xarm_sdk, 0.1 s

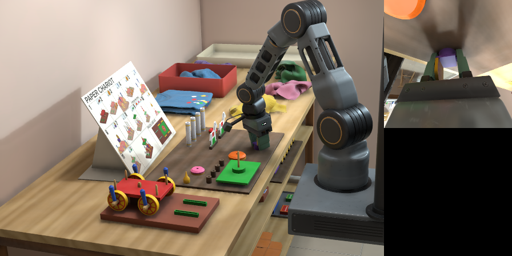R 349 -234 26, -12 -13 -99, 72 -69 0, 35. Base. Camera -94 1675 815, 31 -88 -35, -95 -32 -5
arm.set_servo_cartesian([349.4, -233.8, 26.3, 179.9, 9.9, 46.1])
arm.set_gripper_position(315)
base.move(0.0, 0.0, 0.0)

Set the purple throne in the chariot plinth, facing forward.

arm.set_servo_cartesian([349.4, -233.8, 32.2, 179.9, 9.9, 46.0])
arm.set_gripper_position(285)
